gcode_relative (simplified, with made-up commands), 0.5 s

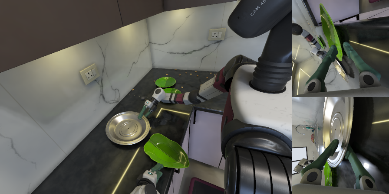R 558 -134 31, 37 81 -46, -19 -42 -89, 12. L 318 135 45, 1 -82 -57, -1 57 -82, 18. Camera 163 363 642, 45 -68 -58, -88 -45 -15

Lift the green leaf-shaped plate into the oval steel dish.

T1 G91 G1 X0.2 Y0.2 Z-0.5 A0.0 B0.0 C0.0 S22.0
T2 G91 G1 X0.0 Y0.1 Z0.0
